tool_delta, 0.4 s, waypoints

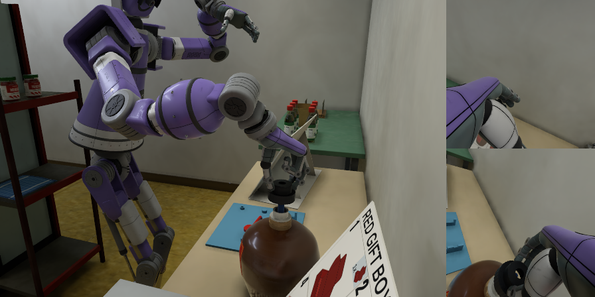R 123 290 658, -1 100 0, 95 1 30, 35, tips 15 22 124, 24 73 125, 6 72 125, -10 44 55. L 57 -35 1189, 7 63 -78, -98 -11 -18, 96, tips 15 12 123, 21 -106 124, 4 -106 125, -13 -107 122. Base. Camera 572, 0 30 95, 100 1 0

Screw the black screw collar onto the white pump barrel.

R500500515499499500485t501511498i499492499m500494498r500499500 L500500500 B500500500
